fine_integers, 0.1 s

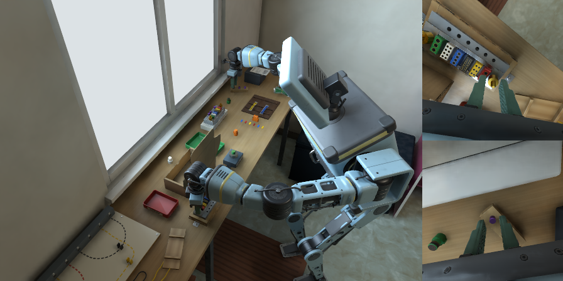R 237 -848 828, 1 -1 -100, -66 -75 0, 25. L 637 34 841, 0 1 -100, 32 95 0, 25. Base. Camera 756 835 1941, -16 -73 -67, -97 22 -1
23691,-84812,82766,29352,-11049,116,2543,63661,3364,84077,-5108,-30955,-70,2473,0,0,0

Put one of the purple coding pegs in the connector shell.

23692,-84812,82167,29406,-10901,112,2142,63663,3366,84077,1439,-31332,-55,2472,5,10,2
